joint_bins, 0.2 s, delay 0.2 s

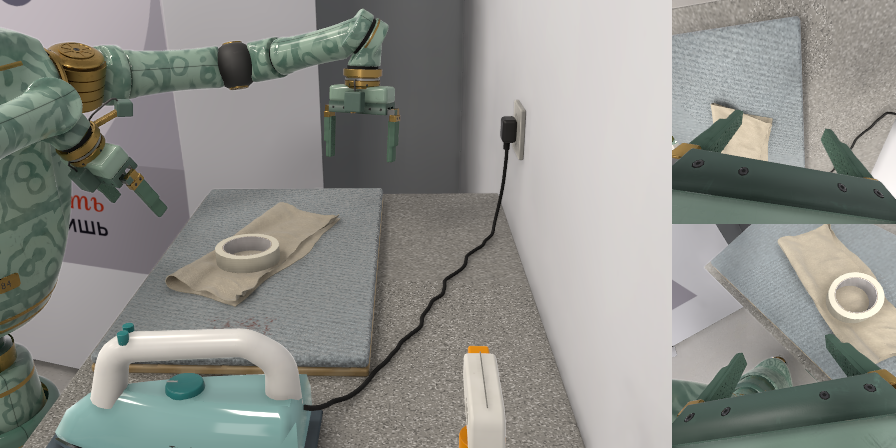R joints 97 -1 -89 116 -127 71 12, 277 181 130, 1 57 -82, 100 -1 0, 110. L joints 76 77 -53 75 135 -129 -33, 444 564 140, 3 -14 -99, 97 24 0, 110. Torso joints 329. Camera 1250 -504 527, -59 72 -37, 78 62 -4

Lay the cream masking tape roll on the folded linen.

128 128 128 128 128 128 128 255 128 128 128 128 128 128 128 254 128
